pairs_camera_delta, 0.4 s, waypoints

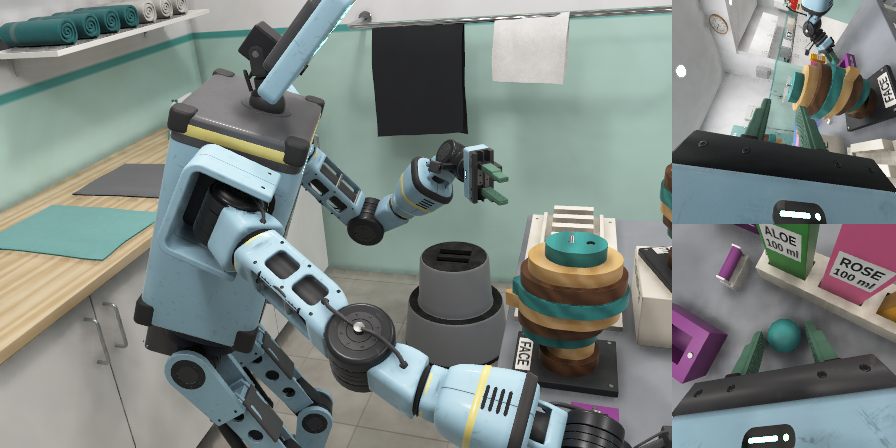R 432 394 866, 62 61 50, 35 36 -86, 56. L 324 -68 1249, 25 38 -89, 10 90 42, 37. Base. Camera 765, -10 -90 -42

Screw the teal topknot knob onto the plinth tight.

R: position x=+0 y=+0 z=+0 rotation rx=-0.1 ry=+0.1 rz=+0.1 grip=-22 | L: position x=+0 y=+0 z=-1 | base forward=+0 left=+0 turn_left=+0.1
